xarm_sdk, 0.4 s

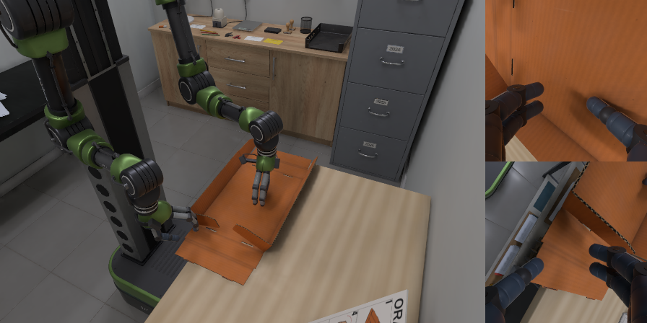R 356 -232 854, 41 38 -83, 62 56 56, 51, tips 0 -34 145, 12 34 147, -12 34 147. L 492 -10 835, 12 -56 -82, -14 81 -57, 48, tips 0 32 144, 12 -33 147, -12 -33 147. Base. Camera 790 -667 1595, -37 67 -64, 89 45 -4
right.set_servo_cartesian([356.0, -232.4, 853.7, 146.3, -0.5, 132.2])
right.set_gripper_position(341)
right.move_thumb(0.0, -34.0, 145.0)
right.move_index(11.5, 33.6, 146.5)
right.move_middle(-11.5, 33.6, 146.5)
left.set_servo_cartesian([492.0, -9.9, 835.3, -145.2, 0.9, -169.3])
left.set_gripper_position(322)
left.move_thumb(0.0, 31.8, 144.5)
left.move_index(11.5, -33.0, 146.8)
left.move_middle(-11.5, -33.0, 146.8)
base.move(0.0, 0.0, 0.0)

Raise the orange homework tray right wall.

right.set_servo_cartesian([376.7, -238.7, 814.5, 148.0, -0.3, 128.4])
right.set_gripper_position(339)
right.move_thumb(0.0, -34.0, 145.5)
right.move_index(11.5, 33.2, 146.4)
right.move_middle(-11.5, 33.2, 146.4)
left.set_servo_cartesian([487.2, -7.4, 821.0, -145.0, 0.2, -169.1])
left.set_gripper_position(559)
left.move_thumb(0.0, 66.8, 143.4)
left.move_index(11.5, -33.2, 147.0)
left.move_middle(-11.5, -33.2, 147.0)
